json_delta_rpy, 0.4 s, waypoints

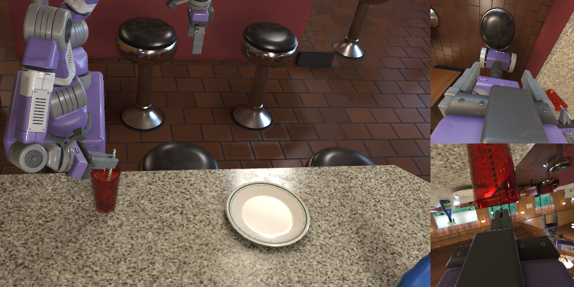R 160 -427 163, 86 31 -41, -35 94 0, 5. L 429 -1 274, 0 0 -100, 0 -100 0, 94. Camera 126 -1437 1129, 22 73 -65, 98 -17 14

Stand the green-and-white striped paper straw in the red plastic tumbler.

{"right": {"position": {"x": -0.1, "y": -0.1, "z": 0.2}, "grip": 0.32}, "left": {"position": {"x": 0.0, "y": -0.1, "z": -0.1}}}
